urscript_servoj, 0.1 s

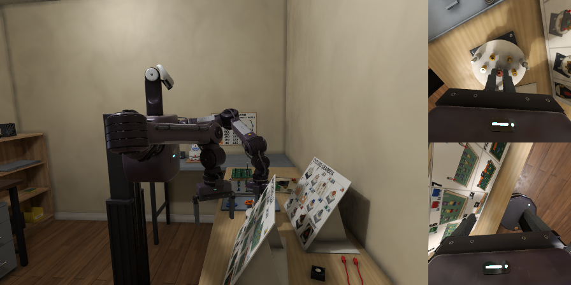R joints 137 71 -133 137 -82 11 -143, 334 -281 164, 0 0 -100, -92 -40 0, 110. L joints 102 8 -116 81 -67 15 46, 507 12 78, 0 0 -100, 88 -47 0, 13. Torso joints 690. Base. Camera 430 -1085 545, -11 98 -15, 99 11 -3
servoj([2.3996, 1.2448, -2.3179, 2.3833, -1.4315, 0.1996, -2.4985]) # right
rq_move(0) # right
servoj([1.7763, 0.1330, -2.0324, 1.4213, -1.1696, 0.2590, 0.8085]) # left
rq_move(224) # left
set_torso([0.690])
set_base([0.000, 0.000, 0.0000])

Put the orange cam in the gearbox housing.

servoj([2.3995, 1.2438, -2.3174, 2.3833, -1.4312, 0.2000, -2.4977]) # right
servoj([1.7769, 0.1361, -2.0326, 1.4238, -1.1695, 0.2588, 0.8080]) # left
rq_move(255) # left
set_base([0.000, 0.000, -0.0002])
